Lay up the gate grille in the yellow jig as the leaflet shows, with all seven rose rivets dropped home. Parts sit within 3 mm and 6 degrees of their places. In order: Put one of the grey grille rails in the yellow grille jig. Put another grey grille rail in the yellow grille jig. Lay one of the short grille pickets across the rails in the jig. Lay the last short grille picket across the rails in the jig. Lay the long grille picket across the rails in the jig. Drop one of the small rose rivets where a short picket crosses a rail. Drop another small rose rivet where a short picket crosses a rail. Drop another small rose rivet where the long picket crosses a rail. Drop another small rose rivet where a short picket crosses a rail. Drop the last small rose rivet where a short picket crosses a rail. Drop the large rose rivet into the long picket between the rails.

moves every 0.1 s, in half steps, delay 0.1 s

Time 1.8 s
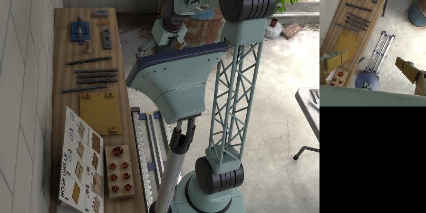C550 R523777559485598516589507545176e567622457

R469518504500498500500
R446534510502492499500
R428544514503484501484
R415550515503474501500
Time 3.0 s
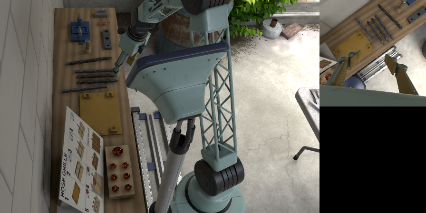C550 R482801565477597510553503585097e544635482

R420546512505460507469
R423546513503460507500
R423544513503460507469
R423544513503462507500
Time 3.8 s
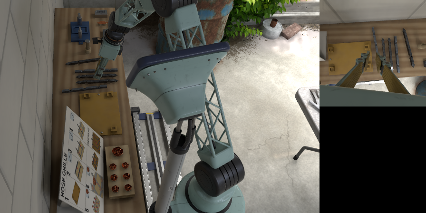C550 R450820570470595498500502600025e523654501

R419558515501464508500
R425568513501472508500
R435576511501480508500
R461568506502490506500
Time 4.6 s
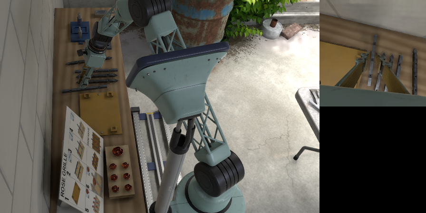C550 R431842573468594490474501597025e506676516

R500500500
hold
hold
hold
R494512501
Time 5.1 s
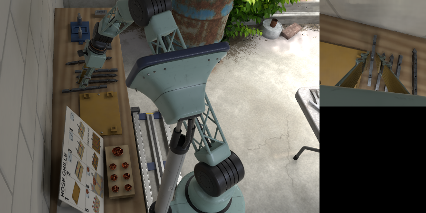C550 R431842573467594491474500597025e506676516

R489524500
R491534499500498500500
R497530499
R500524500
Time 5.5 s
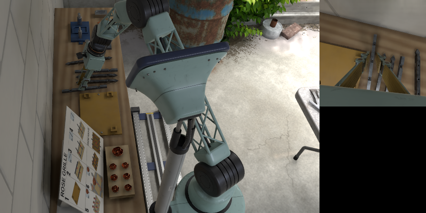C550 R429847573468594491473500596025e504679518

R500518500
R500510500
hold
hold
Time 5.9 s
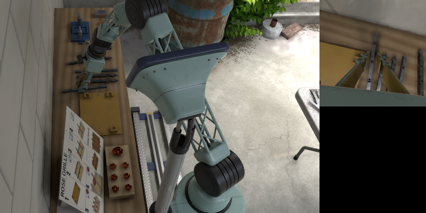C550 R429850573467594491473500596025e503681519

R500500500500500500475
hold
hold
hold
hold
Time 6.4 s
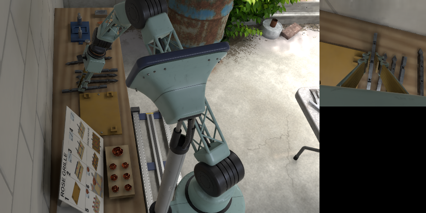C550 R429850573467594491473500596014e503681519

hold
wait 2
R500484500
R499468498501502502500
R502448495499512503500
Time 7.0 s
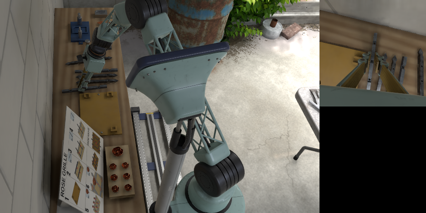C550 R429850573467594491473500596013e503681519

R504444489498522505500
R506450484497530508500
R505464481495534509500
R506478478494534507500
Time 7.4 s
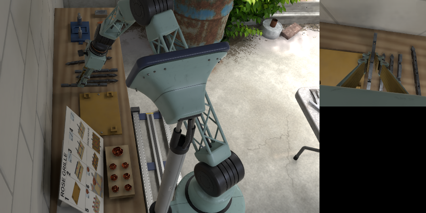C550 R430840571462593495487500599013e508672513

R506482478495534504500
R508486477495536504500
R509488475494536502500
R510492474496536502500
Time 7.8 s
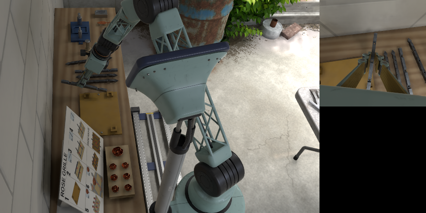C550 R431836566458590503513503599013e510665508

R510494472496536500500
R510496472497536499500
R509498470497536499500
R511498469497538497500
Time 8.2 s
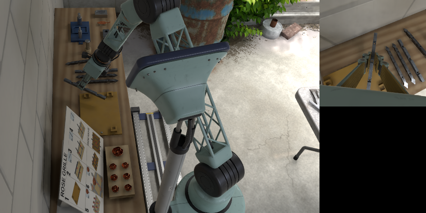C550 R433835561458590512539506592013e510660501

R513498468497538497500
R513502468498536496500
R512504467500536496500
R512500467499538494500
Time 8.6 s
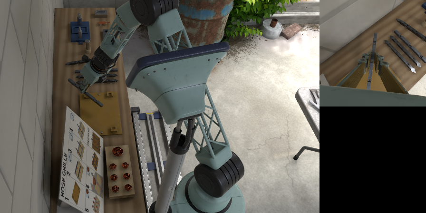C550 R435835555463591521562507578013e508657493

R513504464498536494500
R514504466498536494500
R514508468497536493500
R518512462496538491500
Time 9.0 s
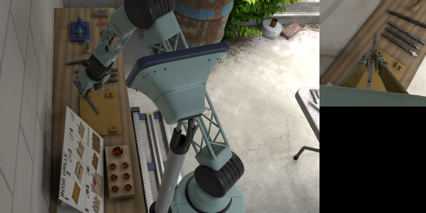C550 R436834550472591530581506558013e504654485

R501496476500540496500
R525524448494542492500
R509502466497534493500
R509522466496530495500
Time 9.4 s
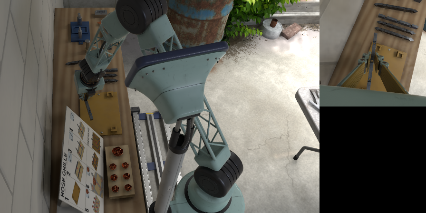C550 R440836542485593534594503534013e498654478

R512534462494520492500
R508532477498510494500
R502524490
R499512498
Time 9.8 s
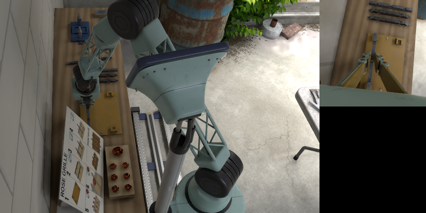C550 R442841536495594534598499518013e492657476

R500506500
hold
R502500499501500502500
hold
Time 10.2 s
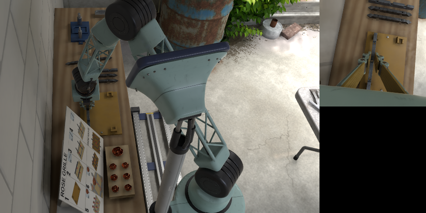C550 R442843535495594533598499518013e491659477

R500498500
hold
R500500500498502501500
hold
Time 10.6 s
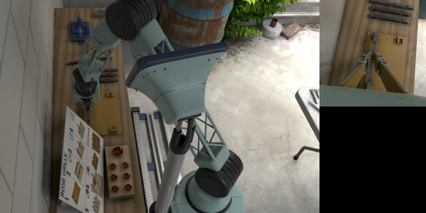C550 R442843535494594534598500518013e491658477

R500498500500500500500
hold
hold
R502500499
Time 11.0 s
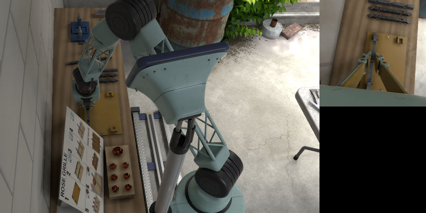C550 R442843535494594534598500518013e491659477

R501504497
R501506497
R502508499
R502508499
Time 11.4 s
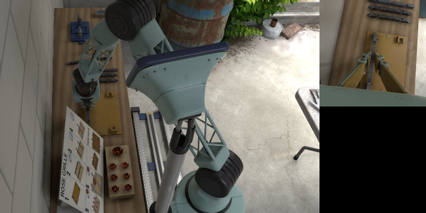C550 R442844535494594534598500518013e490659477

R500508500
R500506500
hold
hold
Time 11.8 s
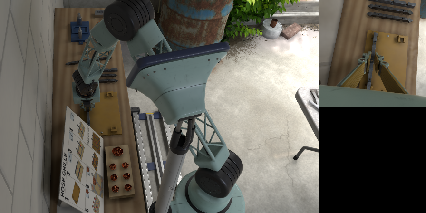C550 R442846535494594534598500518013e489660478

hold
R500500500500500500500
hold
R500500500500500500514
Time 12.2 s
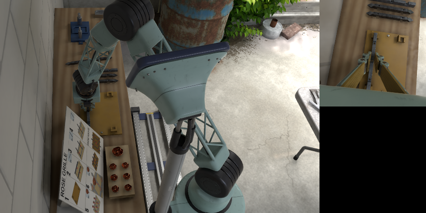C550 R442846535494594533598500517013e489660478

hold
hold
hold
R500492500
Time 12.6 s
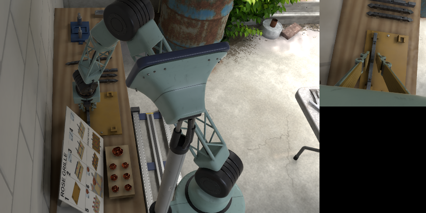C550 R442846535494594533598500517028e489660478

R500476500
R500464511501498502500
R500462530502496504500
R501472554502488506500
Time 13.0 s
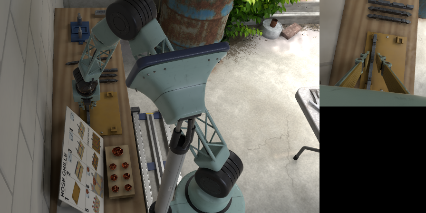C550 R442842536493594534598500518028e492658477

R500482570501476508500
R500492576502466510500
R500498572500462511500
R501496563500462511500
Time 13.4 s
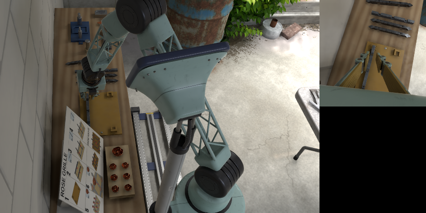C550 R442838549484593533594504532028e499656484

R498494562503460512500
R498494562502460510500
R497494564502460510500
R498494562500460511500
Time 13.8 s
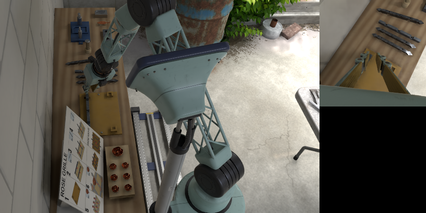C550 R442839561470591528581510557028e507658495

R498496562501460508500
R499496559501460508500
R498496557503460507500
R500498556503460507500
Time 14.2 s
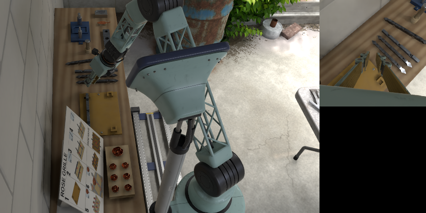C550 R442838573459589518561513578028e514663507

R498498555505460507500
R500500555505462507500
R501500552507462506500
R500500550506462504500
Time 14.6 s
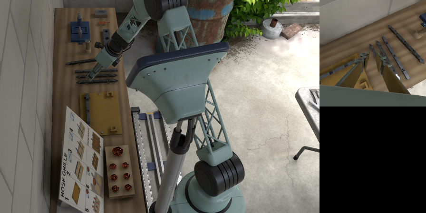C550 R442838584452588507536512593028e519669518

R502500549507460501500
R502500549508460499500
R501502552508462499500
R499506559510464498500
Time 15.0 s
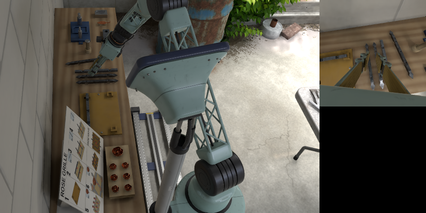C550 R442838594452588497508508599028e521677527

R500512572513468499500
R500520565511476500500
R500530546
R500528520
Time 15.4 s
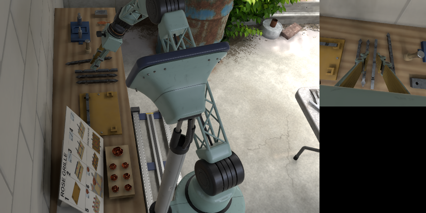C550 R442840608455589491484502599028e521688535

R499516507
R499504503
R501502502
R500500500502500499500
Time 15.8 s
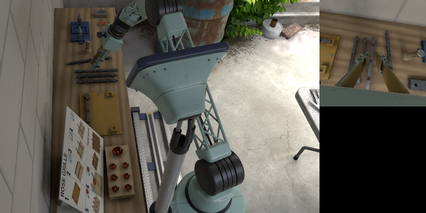C550 R442844611454589491483501599028e520691538

R500500500
hold
hold
hold
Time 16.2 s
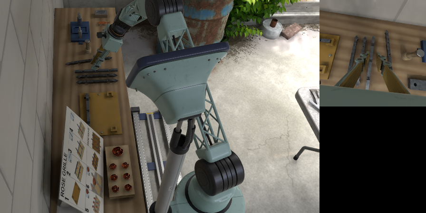C550 R442844611455589492483500599028e520691538

R498516494
R495530489
R495536489
R498526496
R500514500
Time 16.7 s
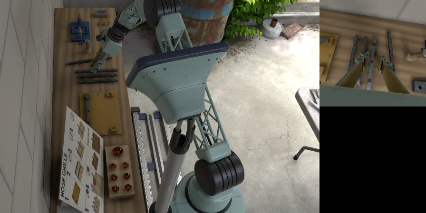C550 R441849609455589492483500599028e519693538

hold
hold
R500500500500498500472
R500500500
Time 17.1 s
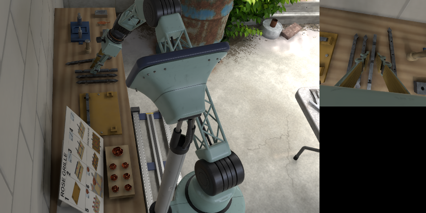C550 R441850609455589492483500599028e519694539

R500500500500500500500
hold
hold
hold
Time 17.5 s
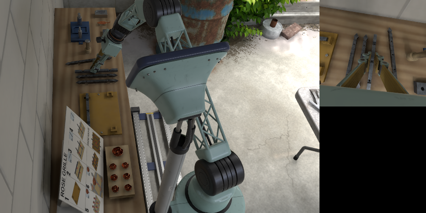C550 R441850609455589492483500598013e519694539

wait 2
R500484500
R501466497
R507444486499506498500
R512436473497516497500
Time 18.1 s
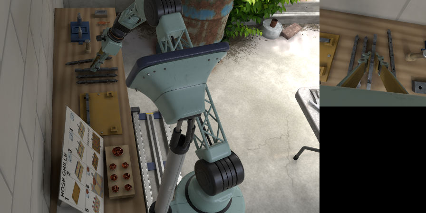C550 R442846609454589492483500599014e519692538

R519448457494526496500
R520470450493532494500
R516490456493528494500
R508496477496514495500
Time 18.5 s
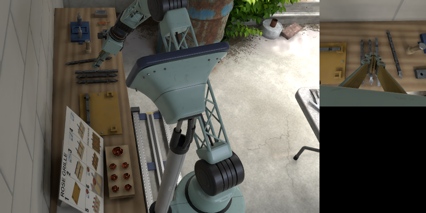C550 R445837600455589498503503600000e522679529

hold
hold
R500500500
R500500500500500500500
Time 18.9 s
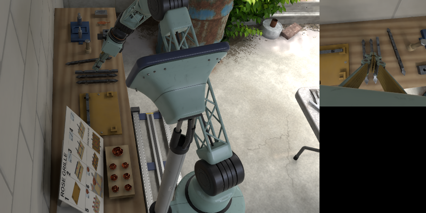C550 R446837599457590499506504600000e522677527

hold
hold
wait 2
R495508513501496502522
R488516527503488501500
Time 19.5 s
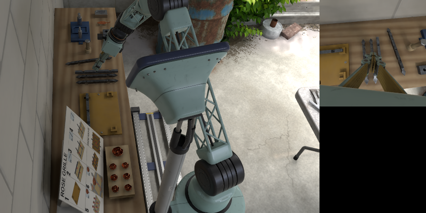C550 R446837598456590499506504600000e522676527

R484528539503478503500
R482532540504472505500
R487542532505476507500
R491546519504482505500
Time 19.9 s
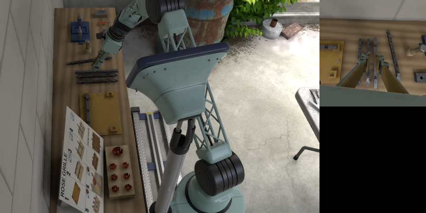C550 R443842605456590494492502600022e520685533

R497538508
R499528503503498503500
R500514500
hold
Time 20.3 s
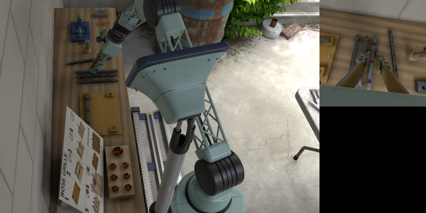C550 R442850608455589492484501599022e519693538

hold
R500498500500500500478
hold
R500500500
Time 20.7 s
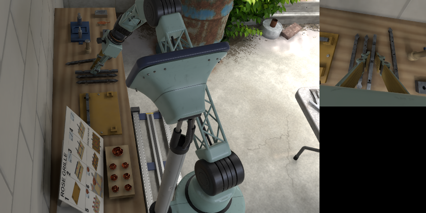C550 R442850608454589493484500599022e519693538

hold
hold
hold
hold
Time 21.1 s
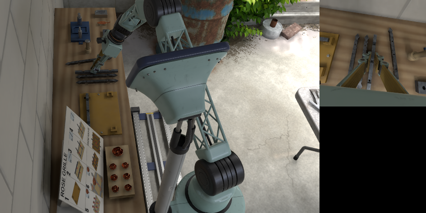C550 R442850608454589493484500599013e519693538

hold
R500484500
R501464497500502500500
R508442483498510496500
R516432467496518495500
R521446452495528493500
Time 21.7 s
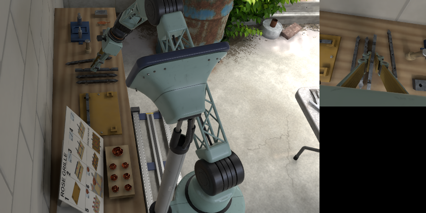C550 R442844607454589494487500599013e520688535

R521468447492534492500
R518490446491536493500
R520496450492538492500
R519496453493538494500
